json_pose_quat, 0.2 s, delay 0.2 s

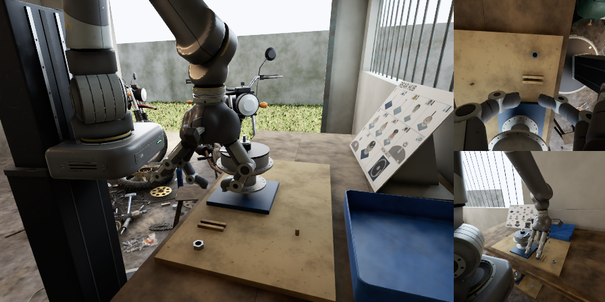R 378 -154 112, 0 1 -100, -98 20 0, 28, tips 0 -27 158, 30 124 157, 0 25 160, -30 125 157. Camera 475 -635 361, -13 93 -33, 99 13 -3
{"arm": {"position": [0.378, -0.154, 0.112], "rotation": [0.001, -0.631, 0.776, 0.004], "gripper": 0.028, "thumb": [0.000, -0.027, 0.158], "index": [0.030, 0.124, 0.157], "middle": [0.000, 0.025, 0.160], "ring": [-0.030, 0.125, 0.157]}}

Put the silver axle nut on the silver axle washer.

{"arm": {"position": [0.352, -0.208, 0.067], "rotation": [-0.001, -0.617, 0.787, -0.002], "index": [0.030, 0.124, 0.158]}}
